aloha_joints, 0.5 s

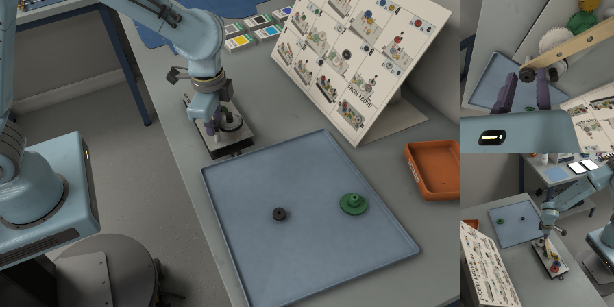R joints 8 25 -6 108 -12 55 9, 521 -102 86, 1 0 -100, 63 78 0, 34. Torso joints 404. Base. Camera 396 -674 589, 16 67 -73, 92 -36 -12
[0.144, 0.433, -0.097, 1.876, -0.205, 0.966, 0.156, 0.47, 0.404, 0.000, 0.000, 0.000]

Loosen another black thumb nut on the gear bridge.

[-0.053, 0.477, -0.406, 1.845, -0.031, 1.006, 1.120, 0.47, 0.404, 0.000, 0.000, 0.000]
